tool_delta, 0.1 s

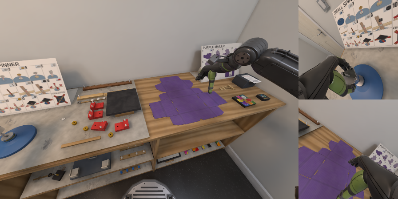R 287 304 436, 0 100 0, -16 0 99, 96, tips 15 -12 123, 21 106 124, 4 106 125, -13 107 122, -28 104 102. L -681 378 224, 1 100 0, 87 -1 -50, 44, tips 15 -16 124, 24 -76 125, 6 -76 125, -10 -43 56, -22 -42 51. Base. Head 0 44. Camera 512, 0 69 72, 100 0 0

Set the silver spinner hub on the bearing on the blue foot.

R500500500500500500500t500500500i500500500m500500500r500500500l500500500 L500501505500499500485t501477495i499512498m500512497r500500500l500500500 B500500500
